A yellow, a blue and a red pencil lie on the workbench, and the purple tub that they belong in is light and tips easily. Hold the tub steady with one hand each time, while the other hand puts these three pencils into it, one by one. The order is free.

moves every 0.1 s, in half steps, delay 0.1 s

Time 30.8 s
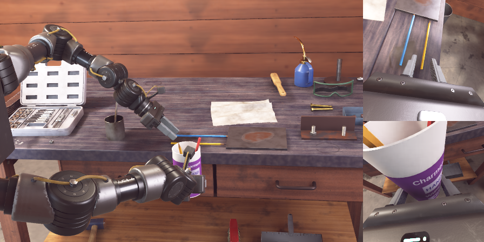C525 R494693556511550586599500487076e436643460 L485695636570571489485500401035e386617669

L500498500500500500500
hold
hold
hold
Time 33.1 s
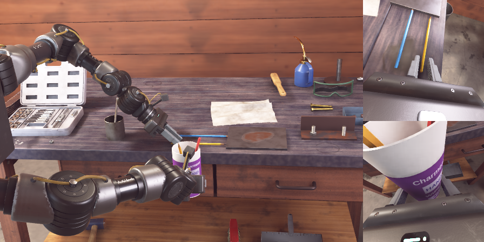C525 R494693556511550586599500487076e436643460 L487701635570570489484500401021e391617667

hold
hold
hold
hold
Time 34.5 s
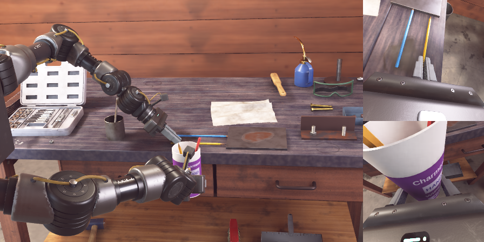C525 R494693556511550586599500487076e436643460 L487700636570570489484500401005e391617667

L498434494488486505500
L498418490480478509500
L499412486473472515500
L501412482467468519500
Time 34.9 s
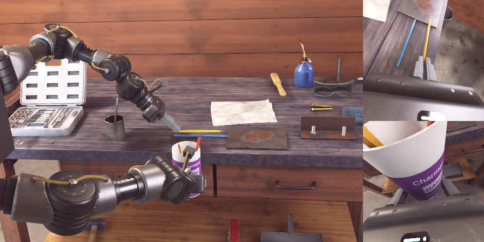C525 R494693556511550586599500487076e436643460 L487685634567573489499486401005e386615668

L501414478465464520500
L499418470465462520500
L500420466465460520500
L500422462465460520500
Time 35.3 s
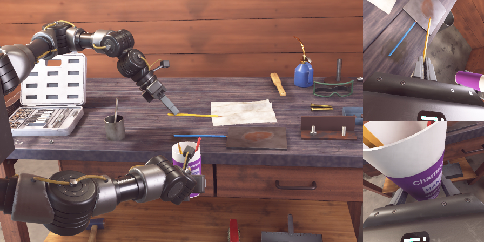C525 R494693556511550586599500487076e436643460 L486668629560579487528464411005e391611667

L502422456463462520500
L502426452463462518500
L502428446463462518500
L501430442465462520500
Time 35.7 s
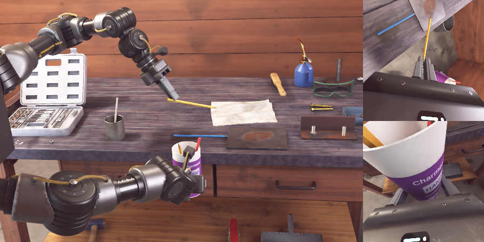C525 R494693556511550586599500487076e436643460 L487652619554582481555449434005e399606665

L503432438465462520500
L503438436465462520500
L503440432463462518500
L503444430463464518500e531460477
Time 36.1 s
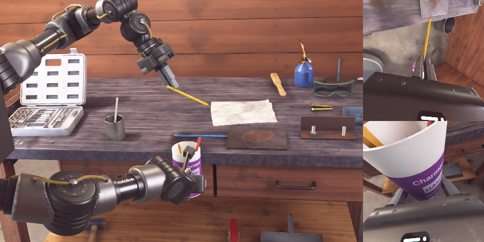C525 R494693556511550586599500487076e436643460 L487639607548584474576445466005e408599660

L503446426463464518500e527452475
L503450424463462518500e525450473
L502454420465462518500e525460475
L504460418465462518500e527470475
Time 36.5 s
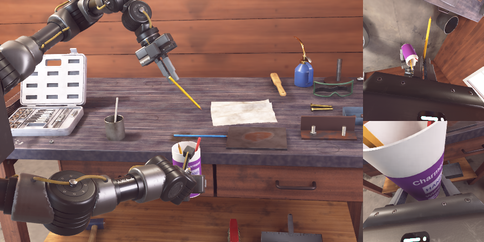C525 R494693556511550586599500487076e436642460 L488629591546582466588452501005e414589655

L504464416463462520500e529474473
L504470416463462518500
L504474412463462518500
L506484410463464518500
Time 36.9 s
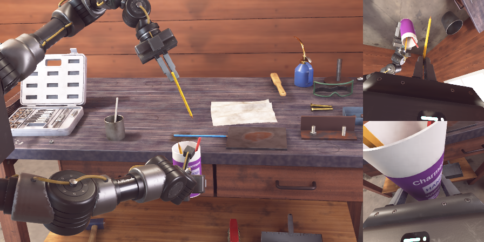C525 R494693556511550586599500487076e436642460 L489623576545579459589466532005e418585650

L506490406465466516500
L506500408471470515500
L506506414479478511500
L503508432488488505500
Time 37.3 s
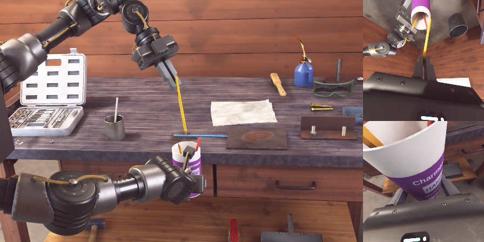C525 R494693556511550586599500487076e436643460 L490622558547574452581486557005e426584643

L502506454494494502500
L499504480
L498502494
hold
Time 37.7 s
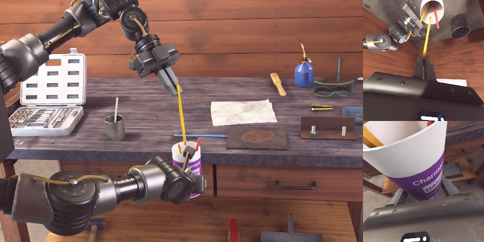C525 R494693556511550586599500487076e436643460 L490624549547573451579490561005e432583638

hold
L502506500
L502516502
L502536504
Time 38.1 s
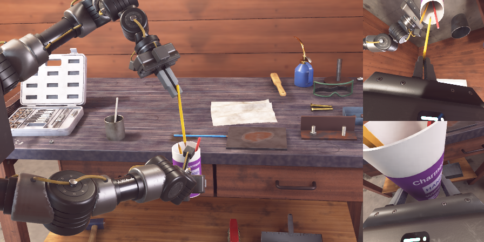C525 R494693556511550586599500487076e436643460 L491625549547573451579490561005e432584638

L502554506
L504570506
L504582508
L506586508
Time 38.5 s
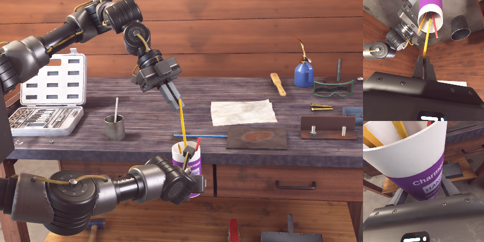C525 R494693556511550586599500487076e436643460 L491636550547573451579490560005e433589639

L504584508
L504578506e500538510
L502572506
L502558506
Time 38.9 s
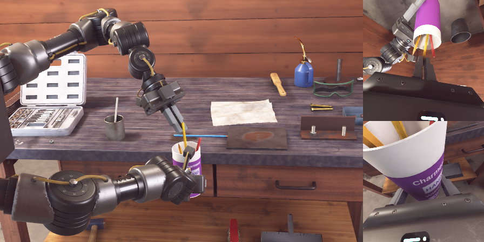C525 R494693556511550586599500487076e436643460 L493655552547573451579490561005e433601642

L502544504
L502528502
L500516502500500500516
L500506500
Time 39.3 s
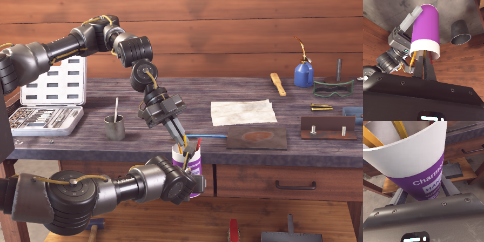C525 R494693556511550586599500487076e436643460 L493662553547573451579490561005e433605643

L500502500
hold
hold
hold
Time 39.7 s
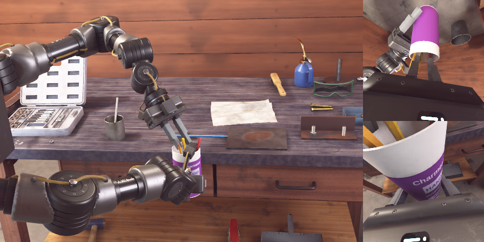C525 R494693556511550586599500487076e436643460 L493662553547573451579490560021e433605643

L496488502
L494476506500500500514
L487460513502502498500
L483452523506506496500
L478452537514514493500
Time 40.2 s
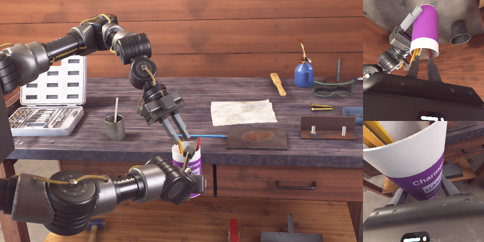C525 R494693556511550586599500487076e436643460 L492658554547573451579489560027e432603644

L476462549523522489500
L475480563529530485500
L479494571533536483500
L483506577535538482500e457494530
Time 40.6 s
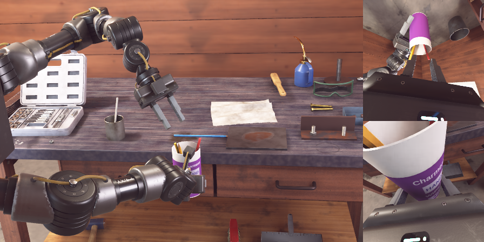C525 R494693556511550586599500487076e436643460 L487650566546577456587473542035e423599651

L489510578537538482500
L491514578537538482500
L492516580537538482500
L494518580537538482500
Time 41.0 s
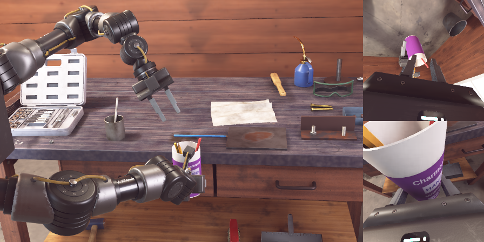C525 R494693556511550586599500487076e436643460 L484652580545581462589456513035e417599655

L496520580537538482500
L497520578537538482500
L497522578537538480500
L499524576537538480500
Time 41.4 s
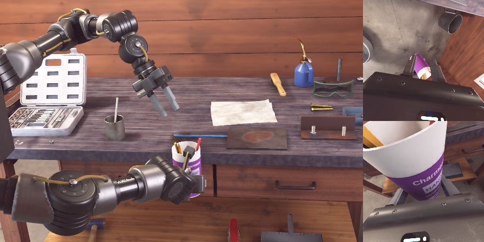C525 R494693556511550586599500487076e436643460 L483657599547584472579446472035e406604661

L501526576537538480500
L501526574537536482500
L501526574537536482500
L503528574537538480500
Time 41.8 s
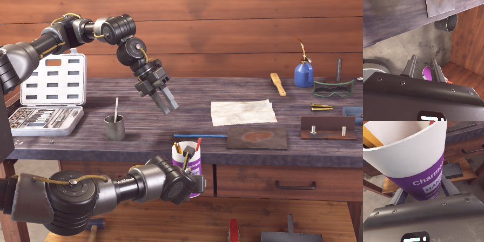C525 R494693556511550586599500487076e436643460 L483662614553583480560448439035e398608665

L501530574537540480500
L501530572537538480500
L503534570537538482500
L503538568537538480500
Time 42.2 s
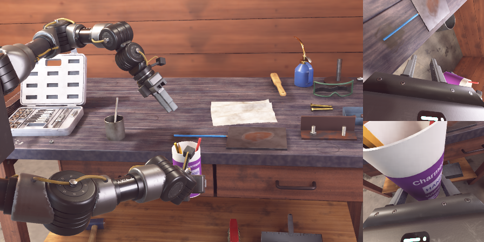C525 R494693556511550586599500487076e436643460 L484668629559579486533461414035e388613668

L503540564537538480500
L503544564537538480500
L503550558535536482500
L504560550531532483500
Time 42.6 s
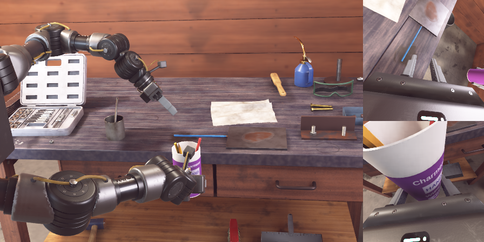C525 R494693556511550586599500487076e436643460 L485676641565575489507479402035e381615669

L506568540527528485500
L509568526519520489500
L509562514510512494500
L510544504504504496500
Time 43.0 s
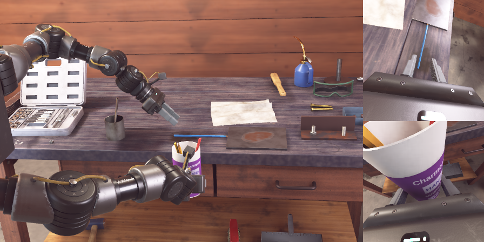C525 R494693556511550586599500487076e436643460 L486691650570570489486499401035e382616669

L506526500
L502512498
hold
hold
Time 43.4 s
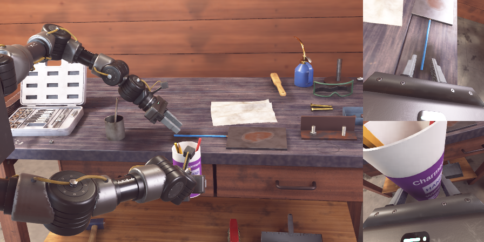C525 R494693556511550586599500487076e436643460 L487696651571569489485500401035e384616669

hold
hold
hold
L500496498
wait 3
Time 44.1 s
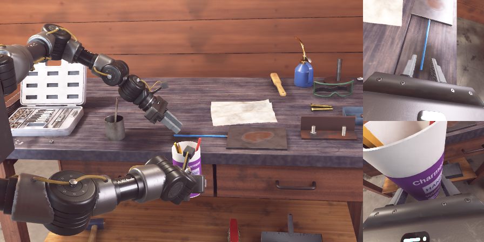C525 R494693556511550586599500487076e436643460 L487696650571569489485500401035e384616669

L504504498500500500486
L506508498
L508514498
L506518498
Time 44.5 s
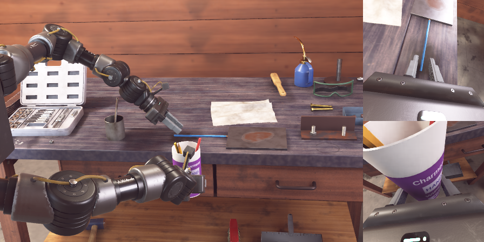C525 R494693556511550586599500487076e436643460 L488697650571569489485500401022e385616669

L506520498
L502518498
L502510500
L500506500
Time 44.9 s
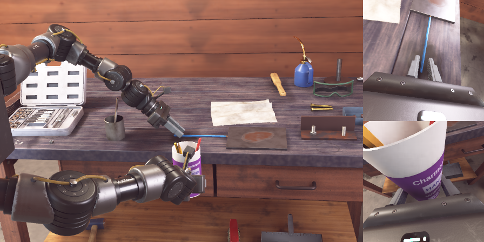C525 R494693556511550586599500487076e436643460 L490701650571569489485500401021e389617668

L500502500
hold
L500500500500500500478
hold
